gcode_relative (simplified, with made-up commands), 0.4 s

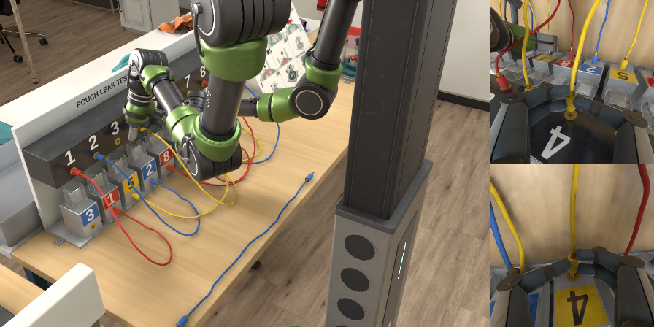R 543 -181 27, 27 17 -95, -11 98 14, 5, tips 0 -10 125, 12 12 130, -12 12 131. L 560 -25 203, 24 -38 -90, 5 93 -37, 4, tips 0 9 125, 12 -11 131, -12 -13 131. Base. Camera -337 856 971, 45 -68 -58, -84 -53 -2

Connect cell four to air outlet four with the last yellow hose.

T1 G91 G1 X3.2 Y-0.3 Z0.0 A0.0 B0.0 C0.0 S0.0
T2 G91 G1 X3.3 Y-0.2 Z0.2 A0.0 B0.0 C0.0 S0.0
T2 M100 (index) 0.0 1.0 -1.0
T2 M100 (middle) 0.0 1.0 -1.0
